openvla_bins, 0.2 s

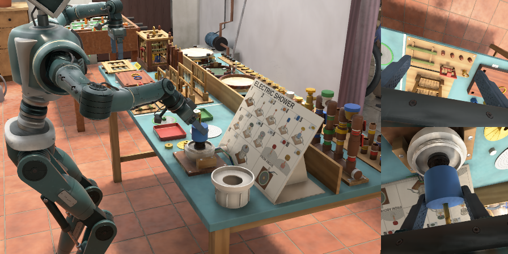R 33 3 1607, 60 60 53, -36 -39 85, 57. L -334 -335 2085, 0 91 41, -39 -37 84, 110. Base. Camera 791, 0 -91 -41

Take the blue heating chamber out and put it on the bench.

128 93 112 128 128 128 109 128 128 128 128 128 128 255 128 128 128
